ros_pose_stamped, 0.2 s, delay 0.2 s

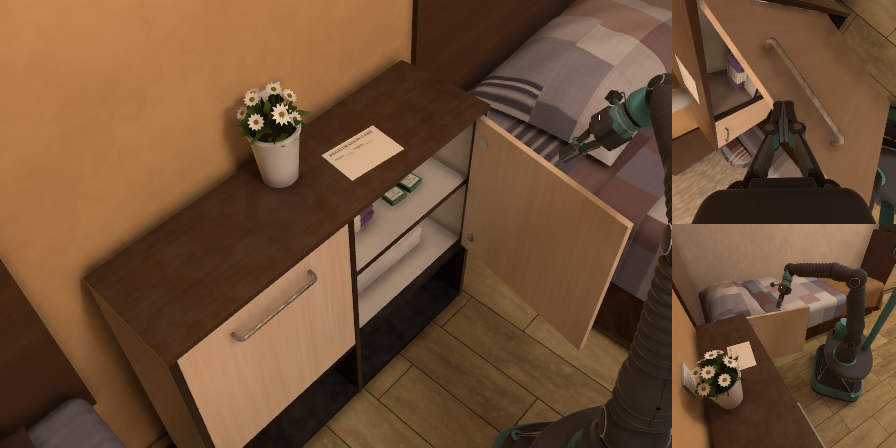R 107 -516 245, 63 -15 -76, -75 15 -64, 0. Camera 550 558 1263, 4 -66 -75, -100 1 -5
pose: {position: {x: 0.1073, y: -0.5164, z: 0.2452}, orientation: {x: -0.593, y: 0.728, z: -0.272, w: 0.209}}
gripper: {position: 0.0000}

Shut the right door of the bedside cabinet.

pose: {position: {x: 0.0884, y: -0.5017, z: 0.2108}, orientation: {x: -0.635, y: 0.692, z: -0.255, w: 0.230}}
